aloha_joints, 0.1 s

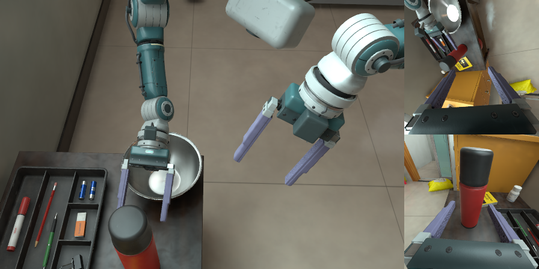R joints -18 16 -12 77 60 20 140, 354 -258 160, 94 -9 -33, -9 -100 0, 80. L joints 72 18 -72 97 70 -79 61, 369 -37 382, 17 -38 -91, 25 91 -33, 80. Torso joints 408. Camera 680 -139 876, -60 0 -80, -2 100 2
[1.254, 0.321, -1.248, 1.692, 1.229, -1.386, 1.064, 1.00, -0.314, 0.284, -0.218, 1.343, 1.047, 0.341, 2.449, 1.00, 0.408]

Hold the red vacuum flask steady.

[1.253, 0.322, -1.248, 1.693, 1.229, -1.385, 1.063, 1.00, -0.189, 0.319, -0.295, 1.209, 1.026, 0.373, 2.534, 1.00, 0.408]
